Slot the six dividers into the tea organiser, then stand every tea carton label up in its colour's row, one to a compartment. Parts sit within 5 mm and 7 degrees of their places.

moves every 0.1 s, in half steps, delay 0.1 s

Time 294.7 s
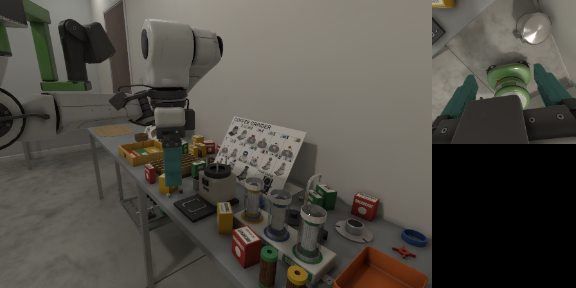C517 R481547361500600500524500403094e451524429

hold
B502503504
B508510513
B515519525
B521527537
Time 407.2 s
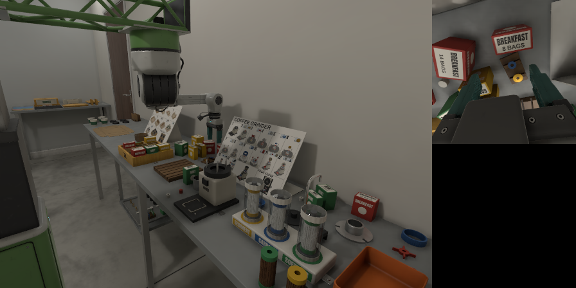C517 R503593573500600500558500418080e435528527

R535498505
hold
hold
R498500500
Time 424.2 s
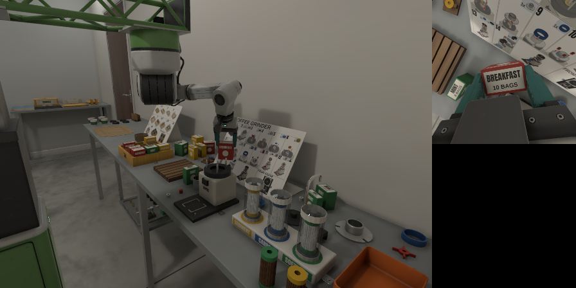C517 R511575499507593535599499483065e442522529

R376500569500480500500e323494421
R376500569500480500500e338478408
R376500569500480502500e357476398
R376500571500480502500e372478390
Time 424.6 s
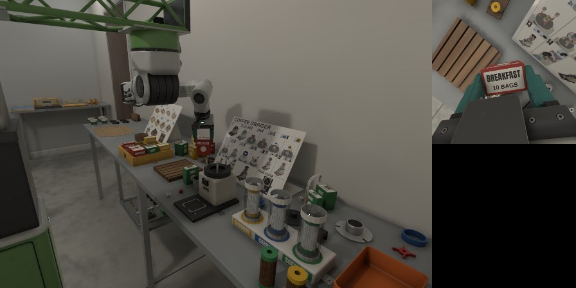C517 R485575514501593536600500498065e404521514

R376500571502480500500e392480386
R376500569502480500500e410490388
R378500571500480500500e434508400
R381500572500480500500e456510418
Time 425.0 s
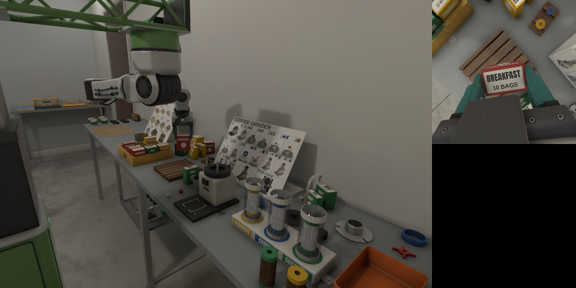C517 R459575529496593536599500512065e381517491

R383502572500480500500e467502435
R383502572500480500500e475496448
R383500574502480500500e484496463
R383500574502480502500e490496477
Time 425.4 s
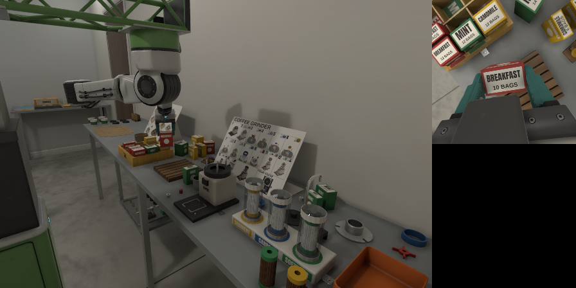C517 R434576545491594534597500526065e372518476

R383500572500480502500e497498492
R385500574500480500500e500500500
R385500574502480500500e505500512
R385500574502480502500e508502519
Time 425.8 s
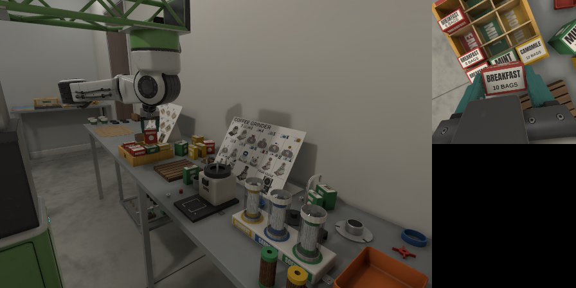C517 R409576561486594532592500540065e371518473

R385500574500480502500e513502531
R387500574500480500500e518500540
R391502573502482500500e523500548
R397502571502482502500e530500557
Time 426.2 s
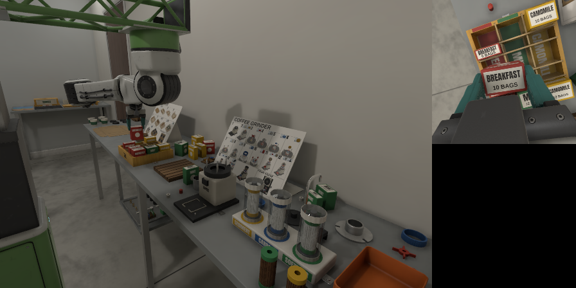C517 R384576576481594530585500553065e374518479

R419510554500486502500e529504549
R449518535500490500500
R478516518
R495506509502498502500
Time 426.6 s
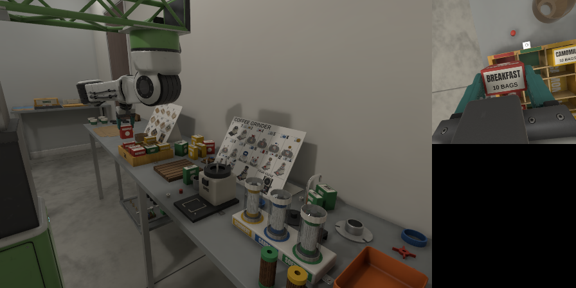C517 R366579587478594528579500561065e379519489

hold
hold
hold
hold
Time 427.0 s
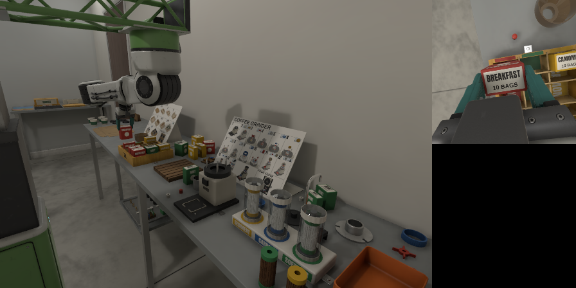C517 R366580589478593528578500562065e380520490

R502498502
hold
hold
hold
R500526498
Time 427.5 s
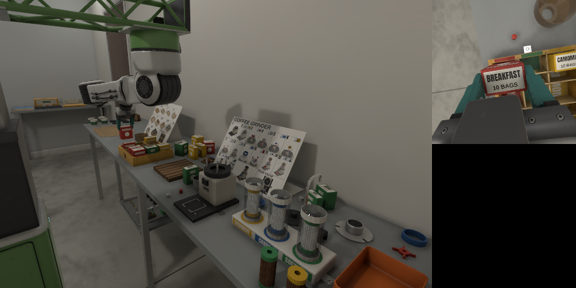C517 R366580589477593528578500562065e380520490

R502552498
R502560498
R500552500
R500554498
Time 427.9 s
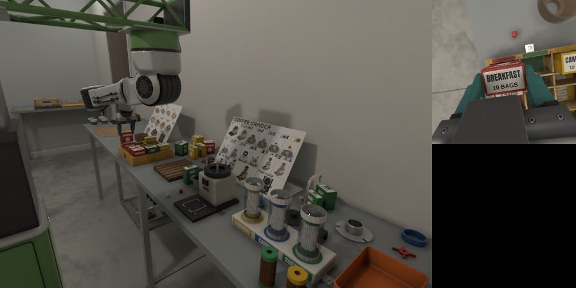C517 R366589589478593528578500562065e381524490

R500556498e509524505
R500552500
R500540500
R502524500
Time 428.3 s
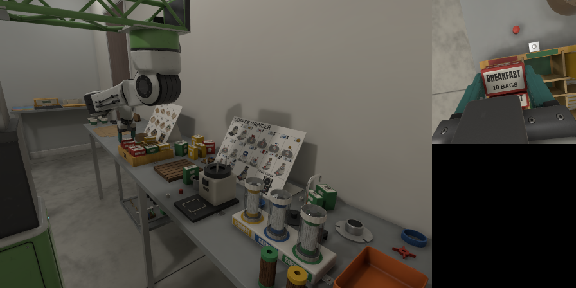C517 R366601589478593528578500562065e383530491

R500506500
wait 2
R500500500500500498510
hold
R500500500500500500500
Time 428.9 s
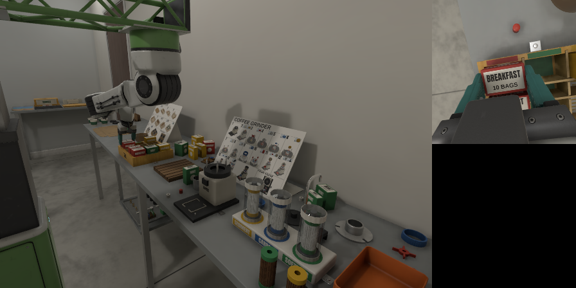C517 R366602589478593528579500562065e384531491

hold
hold
hold
hold
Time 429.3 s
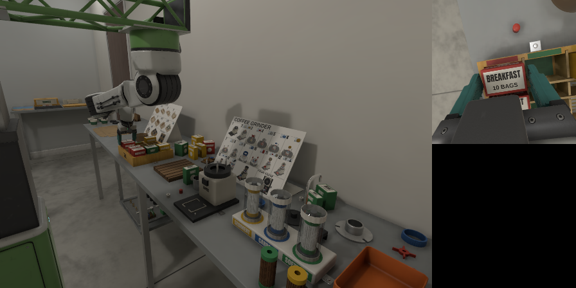C517 R366602589478593528579500562075e384532491

hold
hold
hold
R500500498
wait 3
R500470500
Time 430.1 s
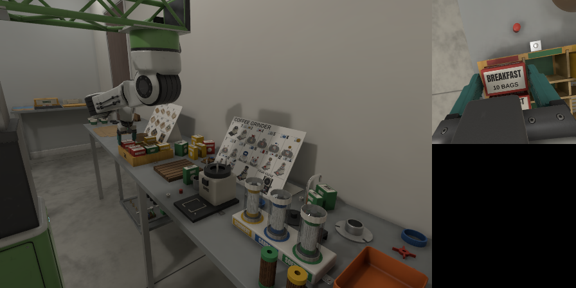C517 R366602588478593528579500562075e383532491

R507444493500502500481
R541442472500504500500e471470469
R579462446500504500500e463476449
R604472431500506500500e464480443
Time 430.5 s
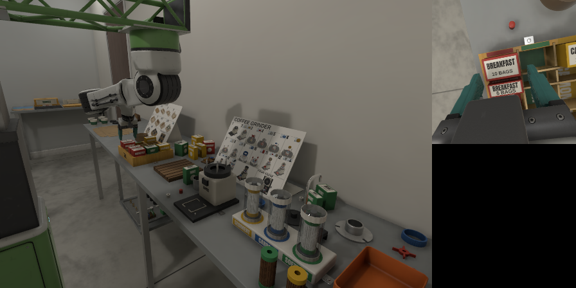C517 R372593585478593529580500561069e380527487

R611474425498508500500e471484449
R617478424498508498500e480490462
R617484426498506498500e487492475
R619488426500506500500e492494485
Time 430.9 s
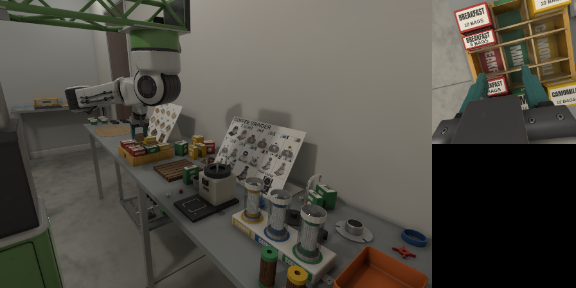C517 R395588569480593530583500556056e374524477

R619488426500508500500e498494496
R619486426498508498500e503496508
R617486428498508498500e508502517
R619486428498508500500e515504533
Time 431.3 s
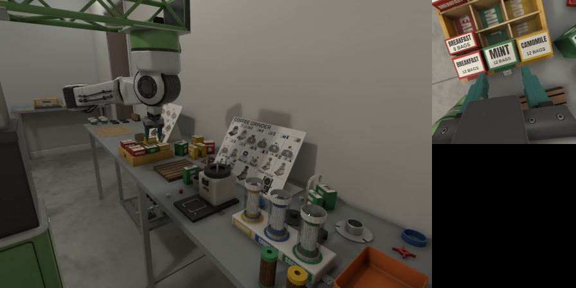C517 R419585553481593531585500552056e373523475

R619488428500506500500e521502544
R619488428500506500500
R619486428498508498500
R619486428498508498500e554512581
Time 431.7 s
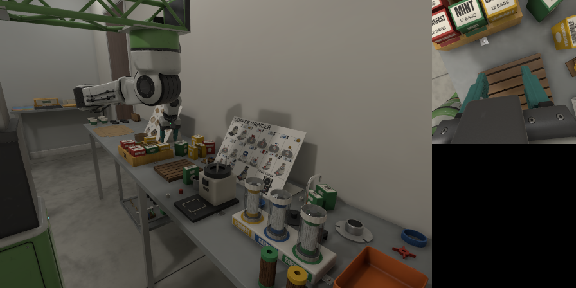C517 R444583538483593532588500548056e377524484

R617486428500508500500e570482599
R617486428500508500500e590448616
R617486428498508500500e613448619
R615488428498506500500e633496607
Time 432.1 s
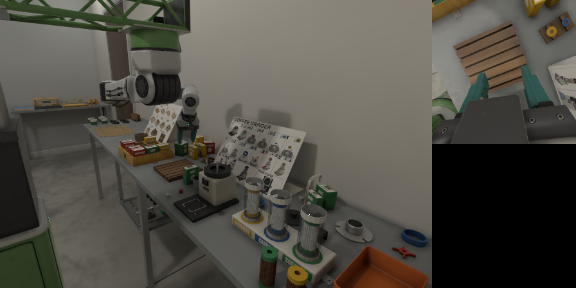C517 R468580522485593533591500542056e392520504

R617488428500506500500
R617488428500506498500
R617488428500508500500e676514567
R617490428500508500500e688492549
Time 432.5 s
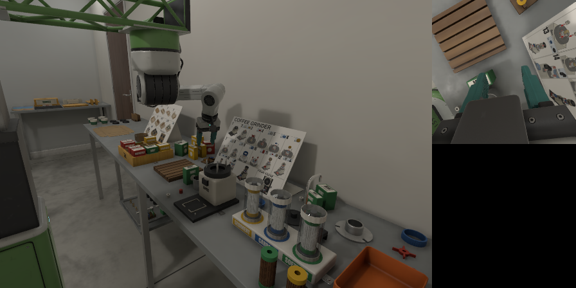C517 R493577506486593533592500538056e423523524

R619494428500508500500e688482531
R621496427498508500500e682476512
R619496428498508500500e678454492
R613496420500508498500
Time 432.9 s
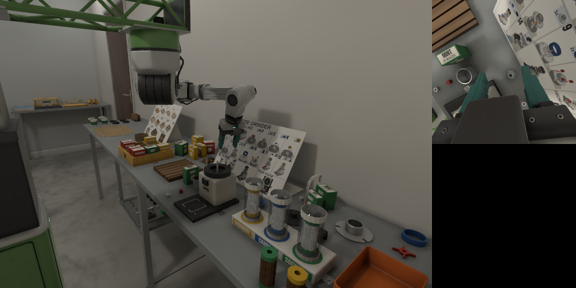C517 R518576491487593534594501533056e463520531

R604494415500508498500
R600496412500508498500
R598496412500508500500
R599498410500508500500
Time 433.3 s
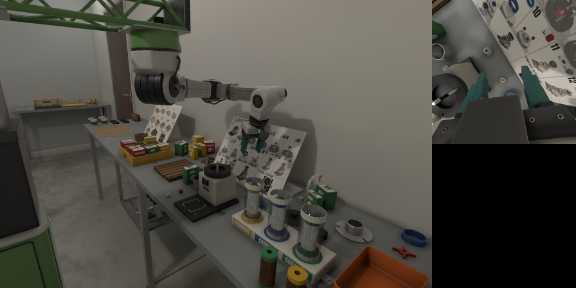C517 R540575473490593535596500528056e496518523

R600496412500508498500
R600498414500508498500
R602500419500508498500
R612500436500506498500
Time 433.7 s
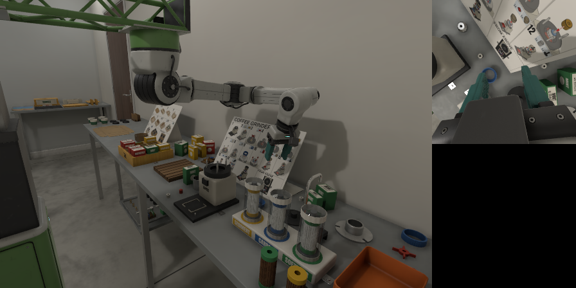C517 R561574454491593535597501523056e520520506

R620502458500504498500
R623518486
R621540508e552414433
R613562521500502498500e546426433
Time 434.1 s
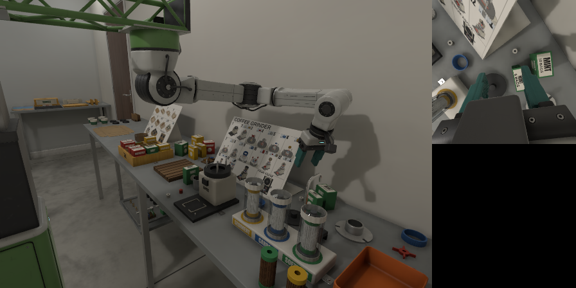C517 R585578446492593535598501520056e534520489

R607566525500500496500e534490436
R578568518e527542445
R554548515e516532460
R529528509e508518479
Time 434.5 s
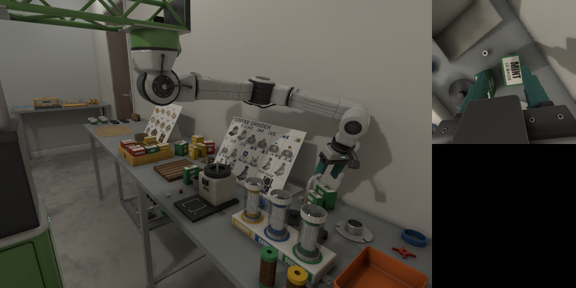C517 R604590449492593535598501520056e543514475

R511508507
hold
hold
hold
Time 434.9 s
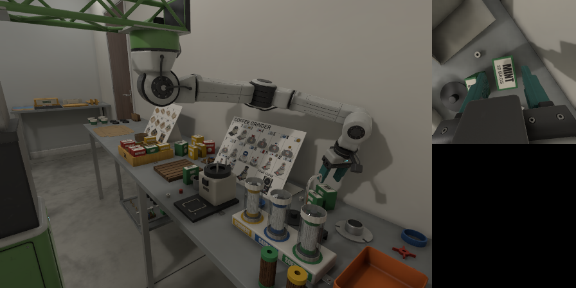C517 R607593450493593535598500520056e544517472

R498524502
R498548502
R498556500
R500546500
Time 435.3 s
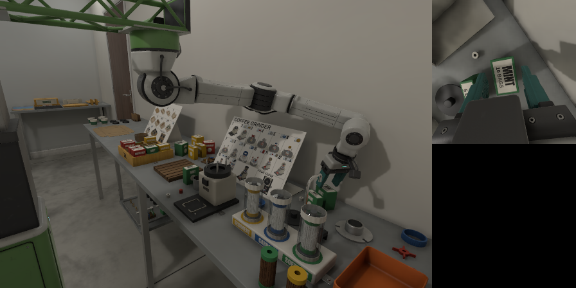C517 R607599450493593535598500520056e543520471

R498530498
hold
R500500500
R500498502500500500483
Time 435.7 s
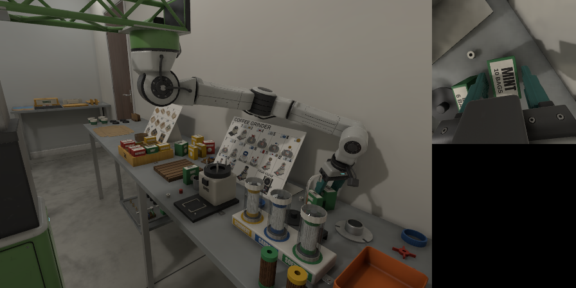C517 R606604450493593535598500520056e543524470

hold
R500498500
hold
hold
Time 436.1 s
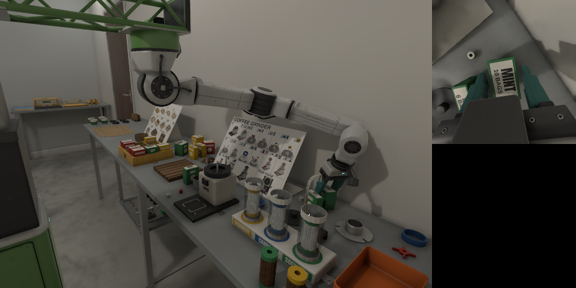C517 R606604450493593535598500520055e543524470

hold
hold
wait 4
Re496514502
Re492524505
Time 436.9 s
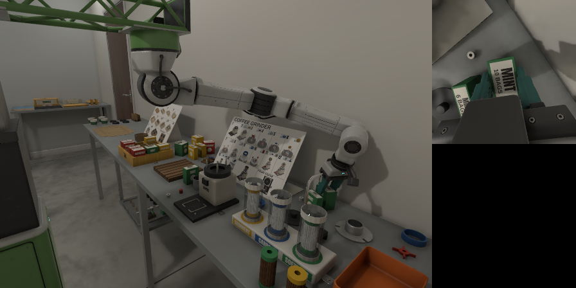C517 R606604450493593535598500520041e543524470

Re494528503
R500500498500500500497e492528503
R500482498e493516507
R500452500e497486512
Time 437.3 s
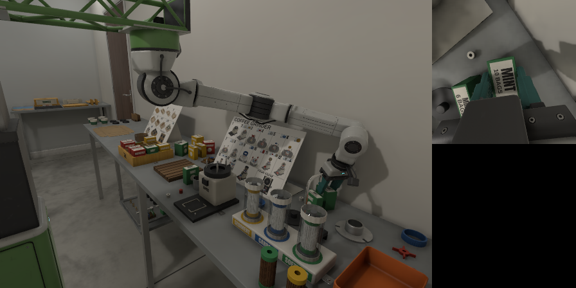C517 R606604450493593535598500520041e542529471

R500420502e500460518
R500398500e502446518
R487388493e496444524
R468390485e493444529
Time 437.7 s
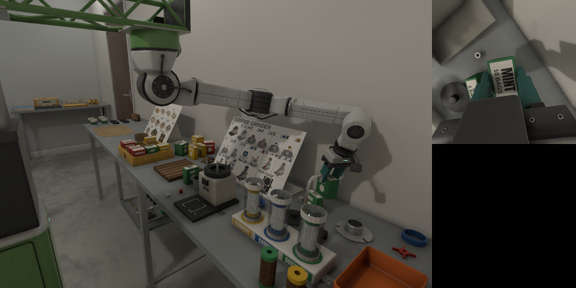C517 R607590450493593535598500520041e542523474

R437414474e486450540
R405444459
R381470460
R372480469500498502500e471508547
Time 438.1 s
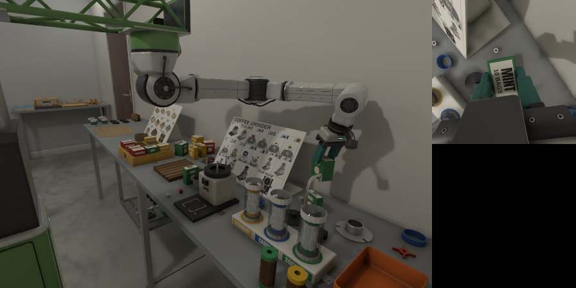C517 R594572445493593535598499520041e539514482

R372494503500494502500e458514561
R380504544500492502500e440518578
R387510576498490502500e421516592
R394512589498488502500e409516592
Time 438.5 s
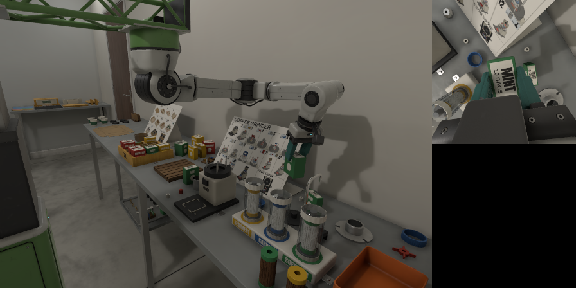C517 R568569446493593535597499522041e530516496

R397514593500488502500e398516589
R399514595500488502500e388514584
R399512595500488502500e379510576
R399512595500488502500e370500569
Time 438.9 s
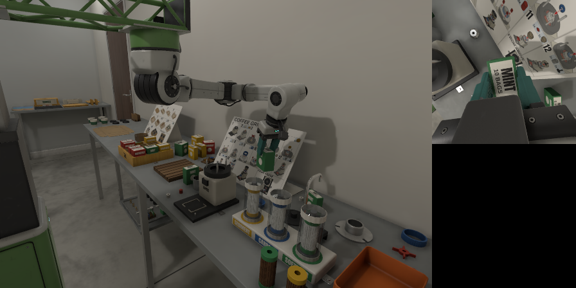C517 R547572465490593534595499530041e509519515

R397512593500484500500e357500561
R397510593500478500500e350494549
R394506589500472502500e349490535
R394504587500464502500e343514520
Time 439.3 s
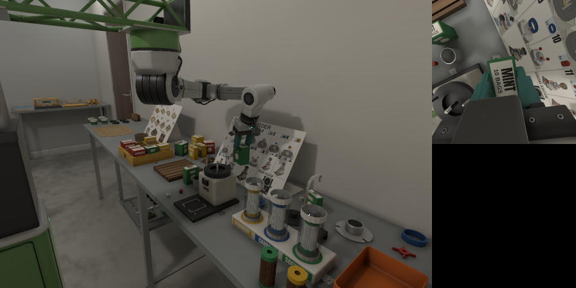C517 R526574485486593533591499541041e480519528

R394502587500460500500e338522504
R394502587500460500500e342518488
R394502587500460502500e351514475
R394504585500458502500e358506466
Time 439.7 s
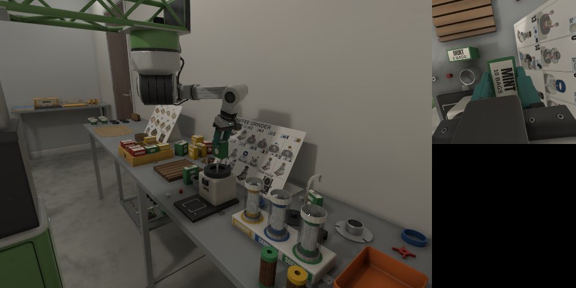C517 R504575504478594527577500564041e446521530

R394502585500456500500e369496457
R394500585500454500500e381490452
R394500585500454500500e398486450
R396502583502452502500e413474454
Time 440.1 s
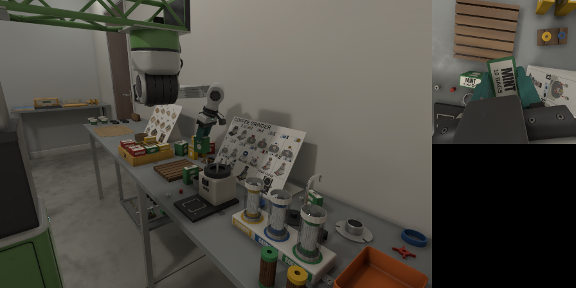C517 R482575522470594518553500585041e417522522

R396502583502450502500e432458461
R396500583500450500500e442448464
R396500583500450500500e455444470
R396500583500450500500e468460477
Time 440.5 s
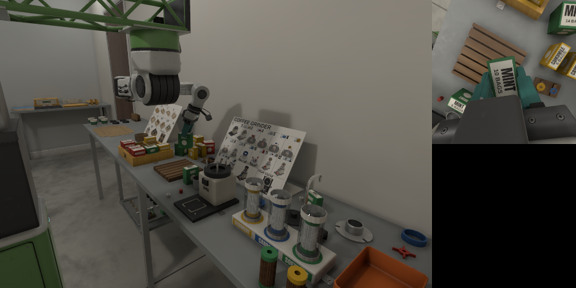C517 R459576540465593506519501598041e402514513

R396500583502452500500e476482482
R398500583502452500500e485498489
R398500583500450500500e498504500
R400502584500450500500e511510509
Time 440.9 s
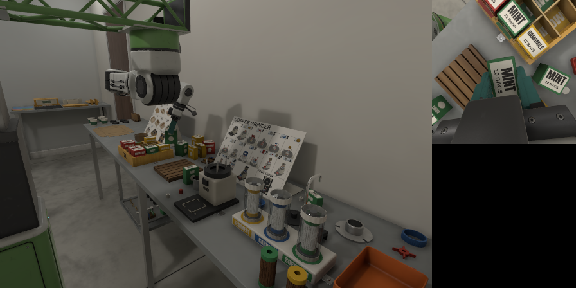C517 R437576558465593494483500598041e396509509

R402502582502452502500e520512516
R404502582502454502500e533528525
R420508566500462502500e539532528
R448520543500474500500e534532523
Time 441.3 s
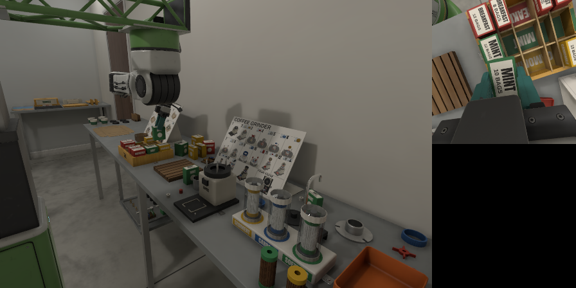C517 R416576576469593482449500586041e400512512

R476518524502486502500e524520516
R493510511e511510507
R502502504500500502500
hold
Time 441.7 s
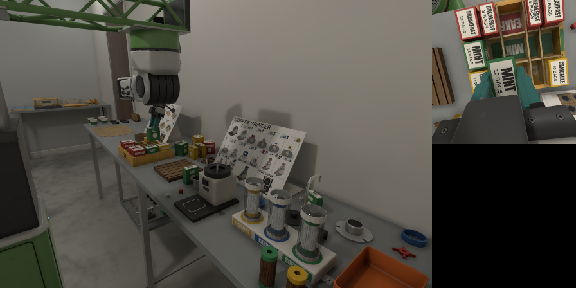C517 R408580583472593478438500578041e406517516

R502500500
hold
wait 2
R502500498
hold
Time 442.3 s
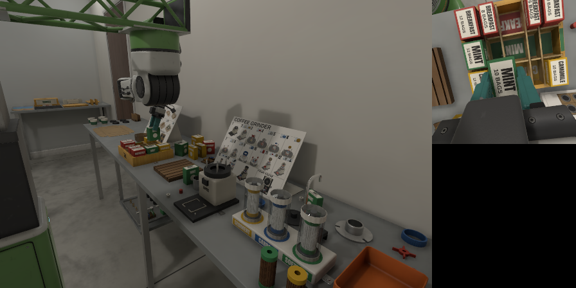C517 R409580583471593478438500578041e406517516

hold
hold
hold
Re500518496
Re502528498
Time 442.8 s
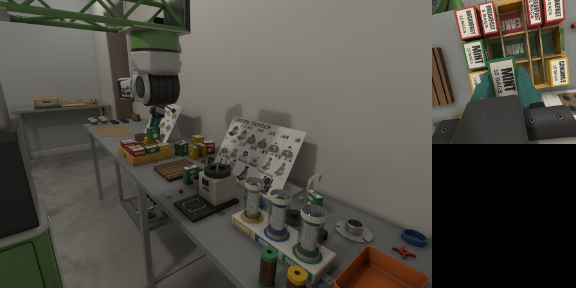C517 R409580582471593478438500578041e406517516

Re502526498
hold
hold
hold
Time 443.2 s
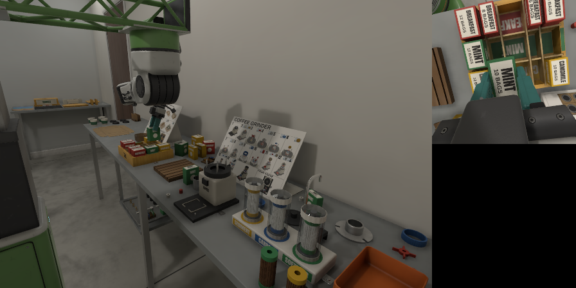C517 R409580582472593478438500578041e406521515

hold
B499502500
B497507500
B494515500
B491522500
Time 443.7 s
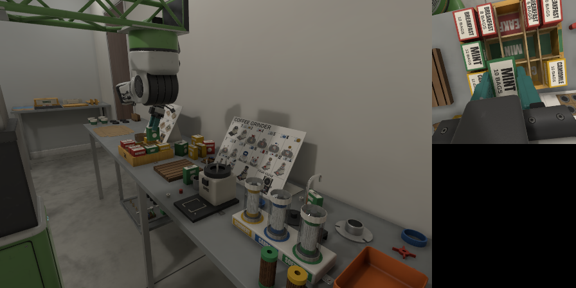C517 R407580583471593478438500578041e405521516

B488528500
B486533500
B485535500
B485534500
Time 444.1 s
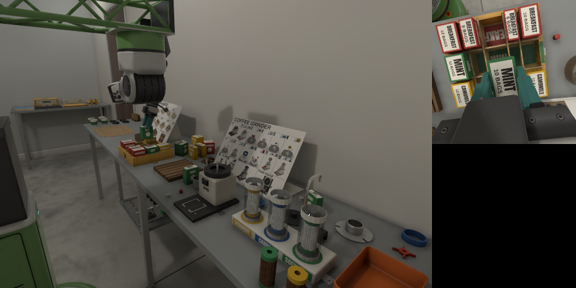C517 R394580590471593478438500578041e393521522

B486532500
B488528500
B491521500
B494513500
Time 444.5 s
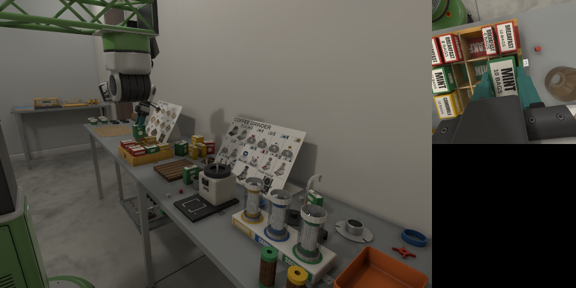C517 R382580597472593478438500578041e380521529

B498506500
hold
hold
hold
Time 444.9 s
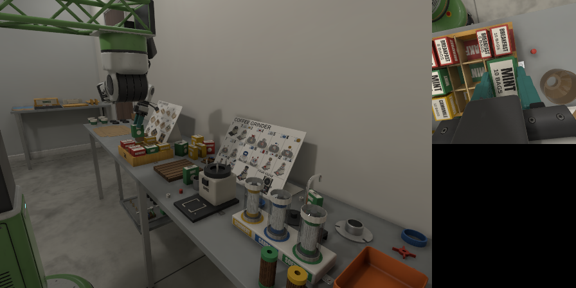C517 R380580599472593478438500578041e377521531

hold
hold
R500526500
R502552502
R502560500
